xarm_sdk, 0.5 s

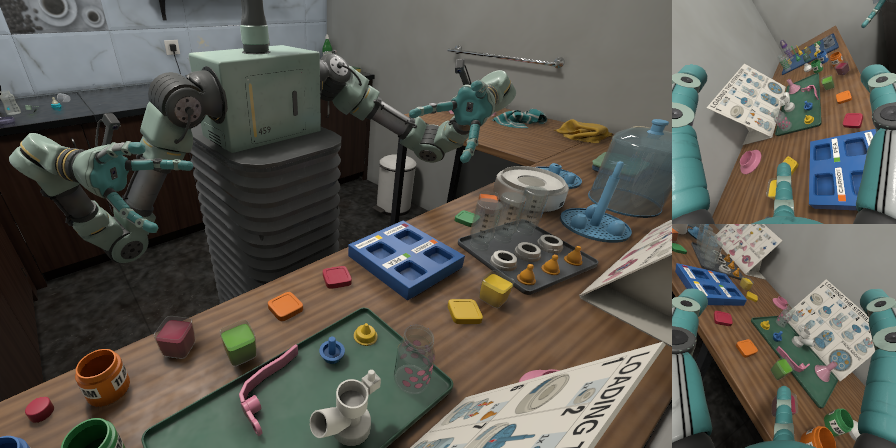R 260 -349 245, 80 60 -7, 60 -80 6, 142, tips 0 -82 147, 71 41 147, -71 41 147. L 489 164 311, 18 -98 -7, -98 -18 -2, 142, tips 0 82 147, 71 -41 147, -71 -41 147. Base. Camera 915 -504 528, -65 56 -52, 65 76 1
right.set_servo_cartesian([260.2, -349.1, 244.9, 139.1, -84.7, 77.7])
right.set_gripper_position(850)
right.move_thumb(0.0, -81.8, 146.7)
right.move_index(70.7, 40.8, 146.8)
right.move_middle(-70.7, 40.8, 146.8)
left.set_servo_cartesian([489.3, 163.9, 310.6, -165.2, -85.8, -94.6])
left.set_gripper_position(850)
left.move_thumb(0.0, 82.0, 146.6)
left.move_index(71.1, -41.0, 146.5)
left.move_middle(-71.1, -41.0, 146.5)
base.move(0.0, 0.0, 0.0)

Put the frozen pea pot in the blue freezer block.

right.set_servo_cartesian([260.5, -349.0, 244.8, 138.6, -84.7, 78.1])
left.set_servo_cartesian([489.6, 163.9, 310.4, -165.0, -85.8, -94.8])
base.move(-36.8, 1.0, -16.0)
